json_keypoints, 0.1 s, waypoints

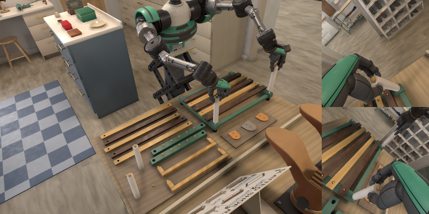R 633 -209 208, 1 0 -100, -6 100 0, 15, tips 15 29 124, 24 57 125, 6 61 125, -10 43 56, -22 42 51. L 637 188 207, 0 0 -100, -5 -100 0, 16, tips 15 -30 124, 24 -62 125, 6 -60 125, -10 -43 56, -22 -41 51. Base. Camera 1184 -773 839, -68 35 -65, 53 84 -11
{"right": {"points": [632.3, -209.1, 327.5, 633.9, -227.1, 207.6, 631.9, -191.7, 207.5], "thumb": [15.0, 28.9, 124.1], "index": [23.5, 57.4, 125.5], "middle": [5.8, 61.2, 124.7], "ring": [-10.3, 42.9, 56.1], "little": [-21.9, 42.0, 51.2]}, "left": {"points": [637.7, 187.3, 326.9, 636.6, 169.8, 206.8, 638.4, 205.8, 207.0], "thumb": [15.0, -29.5, 124.1], "index": [23.6, -61.5, 125.0], "middle": [5.6, -59.6, 125.4], "ring": [-10.3, -43.1, 56.1], "little": [-21.8, -41.5, 50.9]}, "base": [0.0, 0.0, 0.000]}

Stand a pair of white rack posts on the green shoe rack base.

{"right": {"points": [632.1, -208.1, 320.1, 633.4, -219.3, 200.2, 632.2, -198.2, 200.1], "thumb": [16.0, 45.9, 119.1], "index": [22.0, 49.6, 122.5], "middle": [6.1, 52.2, 120.5], "ring": [-10.6, 42.4, 55.7], "little": [-21.3, 41.1, 51.9]}, "left": {"points": [637.7, 188.3, 319.2, 637.1, 178.3, 199.1, 638.2, 199.3, 199.2], "thumb": [16.5, -45.5, 119.1], "index": [22.2, -53.3, 122.2], "middle": [5.4, -51.7, 122.1], "ring": [-10.6, -42.6, 55.6], "little": [-21.0, -40.6, 51.6]}, "base": [-0.1, 0.6, 0.000]}
